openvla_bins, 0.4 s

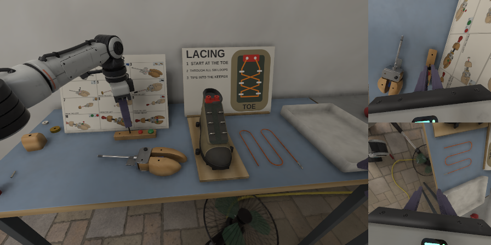R 375 113 329, 13 58 80, 29 -80 53, 48. L -209 0 611, 0 81 58, -44 -52 73, 11. Base. Head 4 36. Camera 427, 0 -81 -58

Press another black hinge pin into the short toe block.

128 128 128 128 128 128 96 154 141 78 129 162 152 0 128 128 128 128 128
